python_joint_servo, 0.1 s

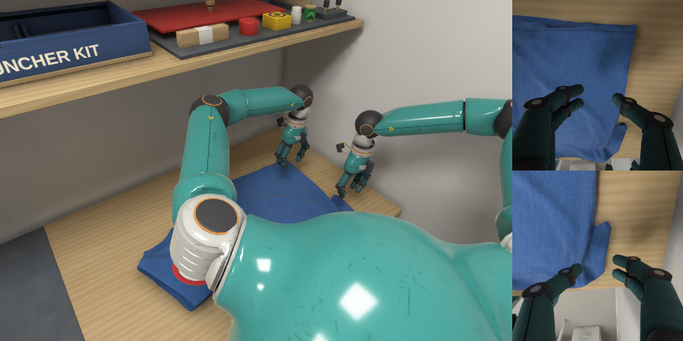R joints 119 47 -103 97 -75 66 -65, 489 -79 91, 0 0 -100, 68 -73 0, 43, tips 0 -30 145, 12 29 147, -12 29 147. L joints 106 41 -85 70 -83 82 2, 590 102 101, 1 0 -100, 66 -75 1, 40, tips 0 30 145, 12 -28 146, -12 -28 146. Torso joints 443. Base. Camera -224 139 738, 76 7 -65, 12 -99 3
right.servo_j([2.069, 0.820, -1.803, 1.686, -1.305, 1.159, -1.128])
right.gripper.move(0.043)
right.move_thumb(0.000, -0.030, 0.145)
right.move_index(0.012, 0.029, 0.147)
right.move_middle(-0.012, 0.029, 0.147)
left.servo_j([1.851, 0.720, -1.475, 1.215, -1.440, 1.423, 0.032])
left.gripper.move(0.040)
left.move_thumb(0.000, 0.030, 0.145)
left.move_index(0.012, -0.028, 0.146)
left.move_middle(-0.012, -0.028, 0.146)
torso.move(0.443)
base.move(0.000, 0.000, 0.000)

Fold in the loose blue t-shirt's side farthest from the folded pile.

right.servo_j([2.058, 0.813, -1.805, 1.667, -1.308, 1.156, -1.132])
right.move_thumb(0.000, -0.031, 0.145)
right.move_index(0.012, 0.030, 0.147)
left.servo_j([1.847, 0.666, -1.475, 1.120, -1.441, 1.423, -0.008])
left.move_thumb(0.000, 0.029, 0.145)
left.move_middle(-0.012, -0.028, 0.147)
base.move(0.000, 0.000, -0.001)
